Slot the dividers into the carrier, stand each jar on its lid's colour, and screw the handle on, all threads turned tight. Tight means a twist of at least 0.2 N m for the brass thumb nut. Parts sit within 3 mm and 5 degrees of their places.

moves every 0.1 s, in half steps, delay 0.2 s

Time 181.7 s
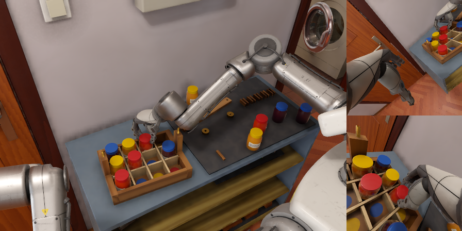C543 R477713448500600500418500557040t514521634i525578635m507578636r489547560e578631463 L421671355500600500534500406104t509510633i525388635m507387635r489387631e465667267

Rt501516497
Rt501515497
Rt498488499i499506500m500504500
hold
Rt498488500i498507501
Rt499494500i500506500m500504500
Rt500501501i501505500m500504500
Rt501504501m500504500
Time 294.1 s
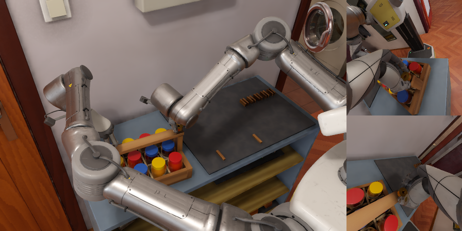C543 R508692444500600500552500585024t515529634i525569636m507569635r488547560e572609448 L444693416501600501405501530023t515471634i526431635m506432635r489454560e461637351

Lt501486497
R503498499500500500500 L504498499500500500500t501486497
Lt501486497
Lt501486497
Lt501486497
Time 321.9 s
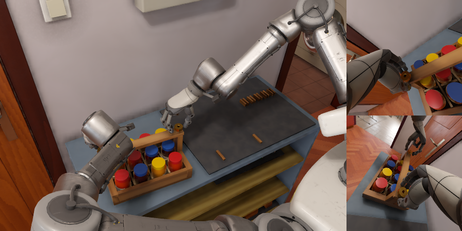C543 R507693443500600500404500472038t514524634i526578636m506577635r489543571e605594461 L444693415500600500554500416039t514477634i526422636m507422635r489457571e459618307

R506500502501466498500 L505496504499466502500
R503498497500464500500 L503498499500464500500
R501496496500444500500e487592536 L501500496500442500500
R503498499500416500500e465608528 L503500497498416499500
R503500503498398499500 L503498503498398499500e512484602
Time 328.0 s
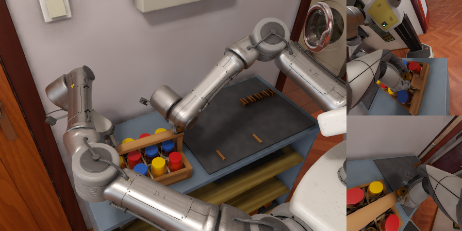C543 R508694443499600501554499584025t515530634i526571635m507571635r488547560e572609447 L444694416500600501406500533023t515471635i526431636m507432635r489453560e461639351

R502498501t500507498i500497499m500497499 L503498497t501490498i499505499m500503499
R501496503498498499500t500501500i500499500m500499500 L502496494497496501500t500498500i500501500m500501500
R501496503498496499500t500499500i500501500m500501500 L502496494497492501500t500501500i500499500m500499500
R502496501498490499500 L502496494498488499500
R503498499498480499500t500501500i500502500m500502500 L502496494500478500500t500500499i500499500m500499500
R503498499499458497500t500501500i500502500m500502500 L501496496500458500500t500500499i500498500m500499500
R503498499501436498500t500497499i500505500m500504500 L503496497500436500500t500503500i500496500m500496500e484492450
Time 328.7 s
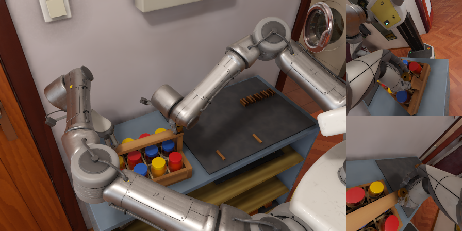C543 R507693444499600501549500587028t515527634i526572635m507572635r488547560e572609447 L444693415500600500404500526027t515474635i526430636m507430636r489453560e460639350

R504498499500412500500t499496499m500505500r500498504 L503498499500410500500t499506500i500492500m500492499r500502504
R506498500500398500500r501497507e569496557 L504496499502394501500t499503500m500492499r500501505
R506498500498392499500t500499500i500502500r501497507 L504496499502388501500i499497500m500495500r500501506
R505498498497390501500t500500501m500501500r500499506e584514567 L503496499502388501500m500499500r500501506e496466392
R504500499497390501500r500500504 L503496499503386499500m500501500r500501505
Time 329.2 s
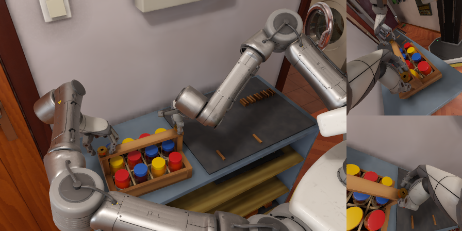C543 R507693444501600501478499598037t514523633i526577635m507577635r489544565e583607456 L444694415499600499411499454040t514478634i526422636m507421635r489455564e455636331

R506500502499396502500r500500503 L504496499504392499500t500499500r500501504e511450421
R504500501499410502500 L504496499504406501500m500501500r500501502e518442451
R504498501497420501500 L504496499504418501500
R502498501497424501500e541504517 L504496499504424501500
R502500501498426499500 L506498500503426499500
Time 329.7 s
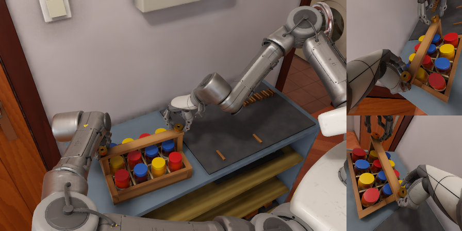C543 R508693443501600501409500541038t514524634i526578635m507578635r489544571e605611471 L444693415499600498486498401038t514476634i525422636m507422635r489456571e457623309

R504500501498428499500e505466485 L506498500503426499500e497512497
R501498503497432501500 L503498499502430501500
R499494504499440502500e483470477 L502496501503436503500
R499496502499446502500 L504496501501442503500
R503498499500446500500 L504498501500444500500
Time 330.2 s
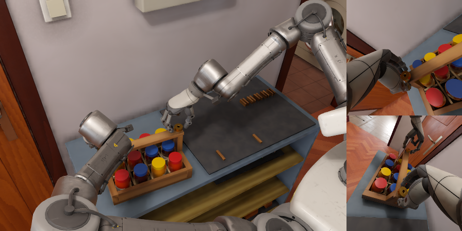C543 R508694444501600500403501476038t514524634i526578635m507578635r489544571e610605470 L444693415501600499551499414038t514476634i525422636m507422635r489457571e458620305

R506500502501436498500e491598542 L505500504500436500500
R504500499501416498500 L504500501500416500500
R503498497498400499500e445608516 L504498499498400499500e508486594
R503498499498394499500 L503498499498392499500
R503498499501392498500e404566472 L504498499497390501500e520490616
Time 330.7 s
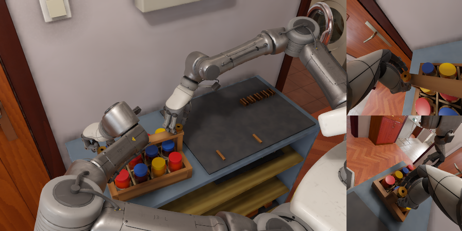C543 R508693444500600501437501422038t514524634i526578635m507578635r489544571e607622476 L444693415501600501593500463038t514476634i525422636m507422635r489457571e458621315

R503500497501390498500 L504498499497390501500
R503500497501390498500e391532442 L504496499497388501500e528502610
R504502499503390497500 L505500498496388499500e542488609
R504498499503408497500 L506498500496406499500e550472597
R503498499503448497500 L506494500498448499500
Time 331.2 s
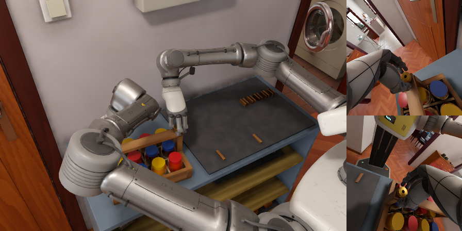C543 R507693444498600499531500405038t514524634i526578635m507578635r489544571e585638469 L444694415500600501580500561038t514476634i525422636m507422635r489457571e462618342

R504498499 L506494500
hold
hold
L502498501500502500500t501497500i500505500m500503500
L502498501500504500500t501493500i500508499m500506500
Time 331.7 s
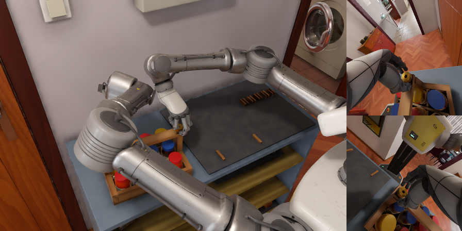C543 R508693444500600500561500420038t514524634i526578635m507578635r489544571e575639462 L444693415500600500556500583038t514476634i525422636m507422635r489457571e469614353

L504498501500508500500t502490500i500511499m500509500
L504498501500516500500t502489500i500506500m500510500
L503498499500536500500t500501500i500499500m500505500
L503498499500556500500t501492497i499505498m500503498e490492469
L503498499500568500500t502477492i498512496m499509495r500500497
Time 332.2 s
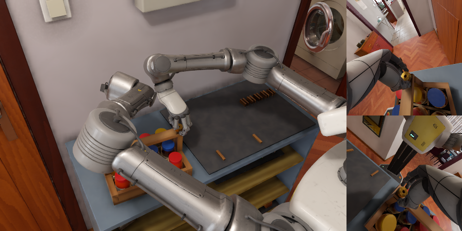C543 R508693444500600500560500420038t514524634i526578635m507578635r489544571e575639462 L444693416500600500564500577025t515471635i526429636m507430636r489457571e468614352

L503498499500576500500t504464486i498518494m499514493
L503496499502578501500t505460483i497521493m499517492r500500497e480498437
L503496499502578501500t504462484r500500497
L502496501502580501500t504462484r500500497
L502496501502578501500t504463484i497522492r500500497
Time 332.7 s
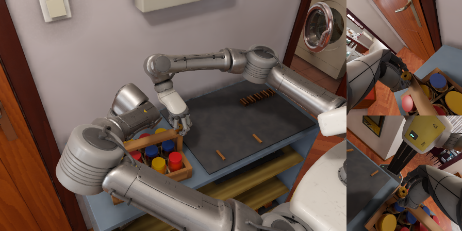C543 R508693444500600500560500420038t514524634i526578635m507578635r489544571e575639462 L444693415500600499598500521022t515469634i526430635m506432634r489456568e464612338

L502496501501576498500t504462483r500499497e487512431
L504496501501572498500t504462483m500515493r500499497
L504496501502544501500t503466486i498520493m500514494r500499497
L504496501502516501500t503467487i498519493m500513494
Lt503466486i497520493m500514494r500499498
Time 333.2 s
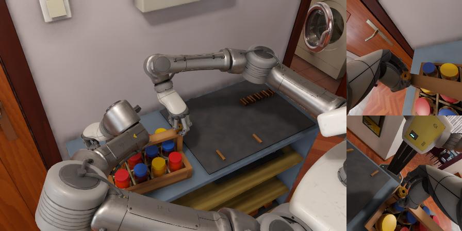C543 R507693444500600500560500420038t514524634i526578635m507578635r489544571e575639462 L444694415500600499589500454021t515468634i525430636m506432634r489455563e460614319

Lt504462484i496521492m500515493
L504496501500502500500t503462483r500498499
L504496501500518500500t503463484
L506496500501536498500t503463484i497522492e499502478
L506494500501546498500t503463484
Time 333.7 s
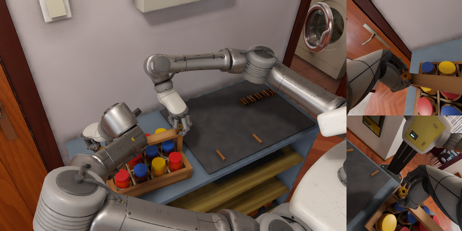C543 R507693444500600500560500420038t514524634i526578635m507578635r489544571e575639462 L444694415499600500586500449021t515469634i525430635m506432635r489454560e460615316

L506494500500550500500t503463484
L506496500500550500500t503463484
L506496500501548498500t503463484
L506494500501546498500t503463484
L506494500500544500500t503463484e504490501
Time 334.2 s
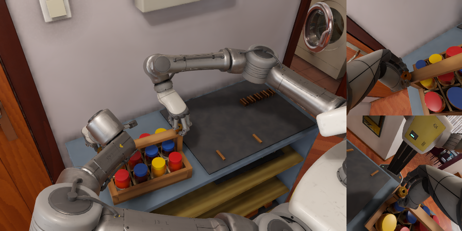C543 R507693444500600500560500420038t514524634i526578635m507578635r489544571e575639462 L444694415499600500560500420021t515468634i526430636m506432635r489453560e459616309

L508496501500544500500t503463484
L508496501501544498500t503463484
L506496500501544498500t503463484
L507496498498544499500t503463484
L509496499498544499500t503463484
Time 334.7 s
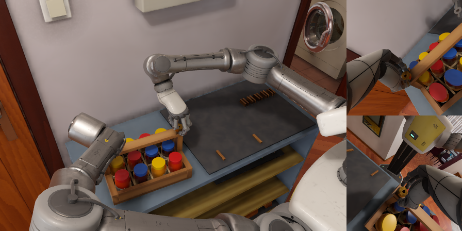C543 R507693444500600500560500420038t514524634i526578635m507578635r489544571e575639462 L444694415500600500521500402021t515468634i526430636m506432635r489453560e460614307

L509496499498544499500t502463484
L509496499498544499500t502463484
L509496499498546499500t502463484
L509494499499550497500t502463484
L510494497499552497500t502463484e489530541
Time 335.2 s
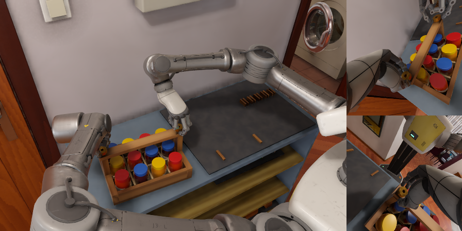C543 R507693444500600500560500420038t514524634i526578635m507578635r489544571e575639462 L444694416499600500476500403021t515468634i526430636m506432635r489453560e458619309

L510496497499556497500t502463484
L510494497498556499500t502463484
L510494497498536499500t502463484
Lt502463484
R505496498 Lt502463484
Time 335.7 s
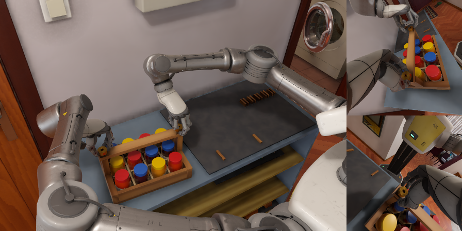C543 R507693444500600500560500420038t514524634i526578635m507578635r489544571e575639462 L444694416499600501434500425021t515468634i526430636m506432635r489453560e456627317

Lt502463484
L508496495498504499500t502463484
L508496495498516499500t502463484
L508496495498530499500t502463484
L508496495496536499500t502463484
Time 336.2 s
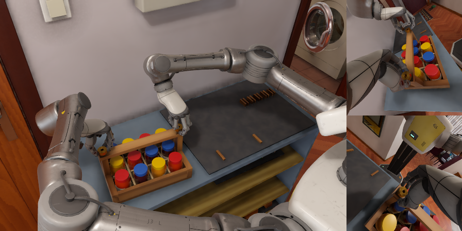C543 R507693444500600500560500420038t514524634i526578635m507578635r489544571e575639462 L444694416499600501430500428021t515468634i526430636m506432635r489453560e455628319

L508496495496534499500t502463484
L508496495498522499500t502463484e502508535
Lt502463484
L508496495498502499500t502463484
Lt501463484
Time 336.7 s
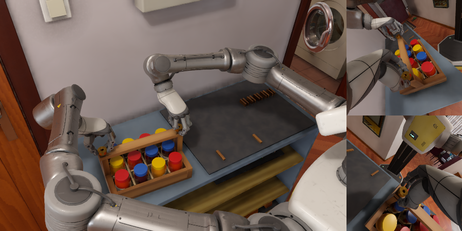C543 R507693444500600500560500420038t514524634i526578635m507578635r489544571e575639462 L444694416499600501415500448021t515468634i526430636m506432635r489453560e455631326

L505496498500500500500t501463484
Lt501463484
L505496498t501463484i496523491
Lt501463484
L504498499500500500500t501463484
Lt501463484
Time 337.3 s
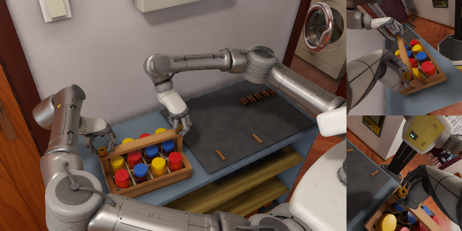C543 R507693444500600500560500420038t514524634i526578635m507578635r489544571e575639462 L444694416499600502414500448021t515468634i525430636m507432635r489453560e455631326

Lt501463484
Lt501463484
Lt501465486i497522492m500514494
Lt500482495i499511497m500507498
Lt500500499i500500501m499500500
Lt500501500i500499500m499500500
L503498499m500499500
Lt500499500i500499499
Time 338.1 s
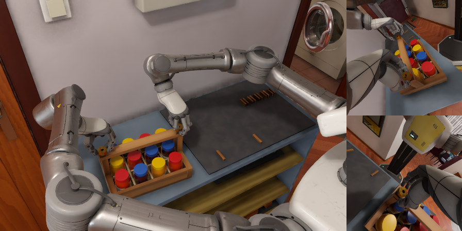C543 R508693444500600500560500420038t514524634i526578635m507578635r489544571e575639462 L444694416500600502414500448023t515470634i526429636m506431635r489453560e455631327

Lt500500499i500498500m501498500
Lt499504499i499495499m500495499r500501501
Lt499507500i500493500m500491500r500502505
Lt499505500i500495500m500492500r500503507
Li501499500m500497500r500503507
Lr500501506
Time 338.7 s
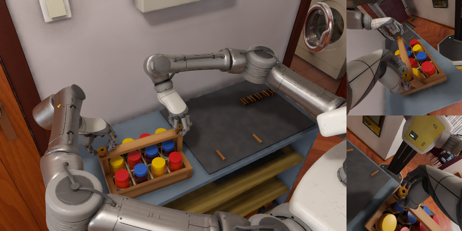C543 R507693444500600500560500420038t514524634i526578635m507578635r489544571e575639462 L444694416500600502414501448031t515473633i525425635m507427635r489454561e455631327

Lt500499500m500501500
hold
Lr500500501
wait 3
L504496501496500499500
L506496502
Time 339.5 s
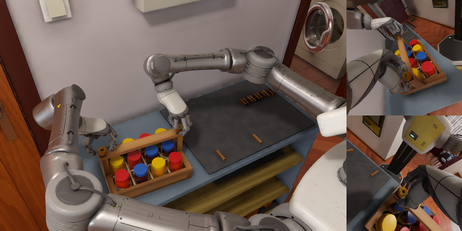C543 R508693444500600500560500420038t514524634i526578635m507578635r489544571e575639462 L444694416499600502414500448038t514476634i526422635m506422635r489457571e455631327

hold
hold
hold
L504496495t500499500i500501500m500501500
L505496493500502500500t501496500i500505500m500505500
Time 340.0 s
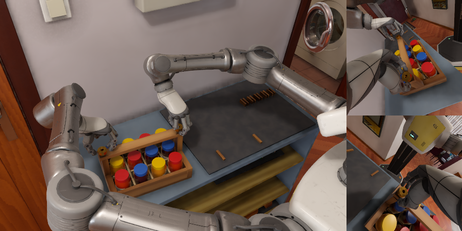C543 R508693444500600500560500420038t514524634i526578635m507578635r489544571e575639462 L444693416500600500414500448038t514476634i526422635m506422635r489457571e456631328

Lt501493500i500508500m500508500
L504498499500502500500t502490500i500510500m500510500
L504498499499504502500t501491500i500510500m500509500
L504498499499506502500t500501500i499500500m501500500
L503498499500506500500t501486496i498505498m500506497r500500499
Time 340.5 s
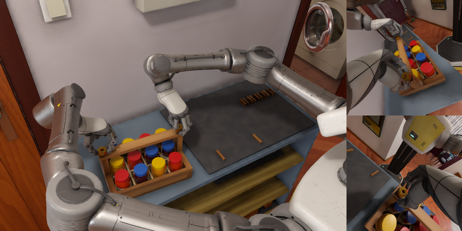C543 R507693444500600500560500420038t514524634i526578635m507578635r489544571e575639462 L444693416500600500414500450025t515471634i526430636m507429636r489457571e455631327

L503500499500510500500t503471489i497512495m499512494r500500497
L503498499500518500500t504462484i498518493m499517492
L504496499500528500500t504464485r500500497
L504496501500536500500t504463485i497520493m500519492r500500497
L506496500500540500500t504464485r500500497e509512557
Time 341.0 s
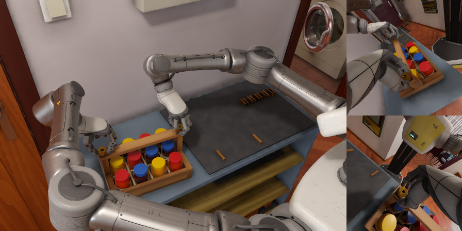C543 R507693444500600500560500420038t514524634i526578635m507578635r489544571e575639462 L444693415500600500408500460022t515469633i526431635m506430635r489457568e456633330

L506498500499542502500t504464484r500500497
L504498499499540502500t504463484i497519493r500499497
L504496499500524500500t504462484r500499497
Lt504463484
L504498499499502502500t504463484r500499498
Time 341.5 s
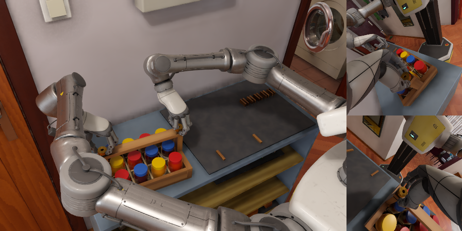C543 R507693444500600500560500420038t514524634i526578635m507578635r489544571e575639462 L444693416500600500400500494022t515469634i526431635m507431635r489456563e458635341

Lt504463484
Lt504463484r500499499
Lt503471489i497514495m499514494
Lt501490498i499505499m500505499
Lt500501500i500499500m500499500r500501500
hold
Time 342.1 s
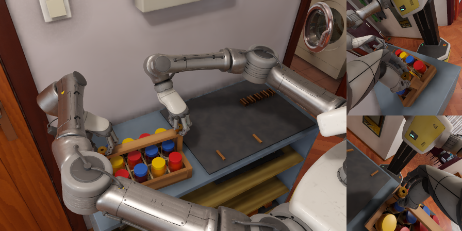C543 R507693444500600500560500420038t514524634i526578635m507578635r489544571e575639462 L444693416500600500400500496022t515470634i526431635m507431635r489454561e458635342

Li500499500
Lt500500499m500499500
Lt500502500i500497500m500497500
Lt499506500i500493500m500493500r500500503
Li499492500r500501506
Lt500503500i499496500r500501506
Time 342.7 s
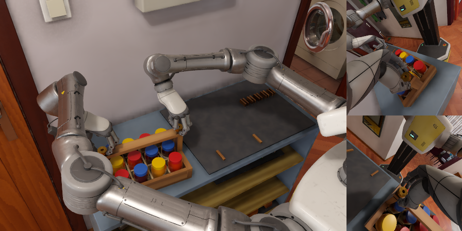C543 R508693444500600500560500420038t514524634i526578635m507578635r489544571e575639462 L444693416500600500400500496030t515473634i527428635m507427635r489455561e458635342

Lr500501506
Lt500499500r500500505
hold
hold
R503498499500502500500t501504500i500497500m500497500
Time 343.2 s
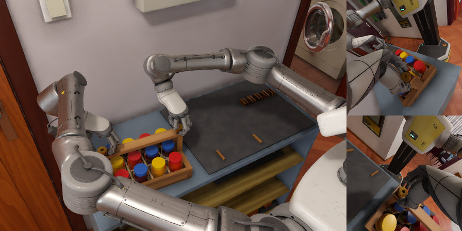C543 R508693444500600500560500420038t514524634i526578635m507578635r489544571e575639462 L444693416500600500400500496039t514477634i526422635m507422635r489457570e458635342

R503498499500504500500t501508500i500494500m500493500
R504498499500508500500t502510500i500491500m500490500
R504500499500516500500t502510500i500490500m500489500
R504500499500536500500t500501500i500501500m500500499
R504500501499558502500t500506498i499500499m500499498r500500499e540498531
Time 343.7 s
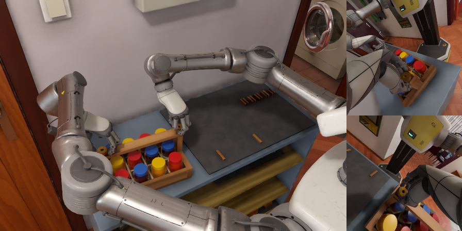C543 R507693444500600500558500418026t515530635i526573635m507572636r489544571e575639462 L444693416500600500400500496038t514476634i526422635m507422635r489456571e458635342

R504500501499582502500t501512496i499498498m500497497r500500497
R504498499499600502500t501513496i499495499m500494498e582482551
R504498499499608502500t501512497i499494499r500500497 L505496498
R504496499499610502500t501512497i499494499r500500497e593458538 L503496497500500500500
R503496499499610502500t501512497r500500497
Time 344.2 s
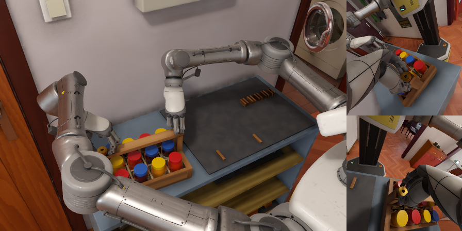C543 R507694444501600501492501400024t515531634i526572635m507571635r489544568e589636472 L444693416500600500400500496038t514476634i526422635m507422635r489456571e458636342

R503498499499606504500t501513497r500501497e568414501 L503498499
R503498499499588504500t501513497r500501497
R503496497501570504500t501513497r500501497
R501498498501560503500t501513496r500501497
R501498498499556502500t501513496
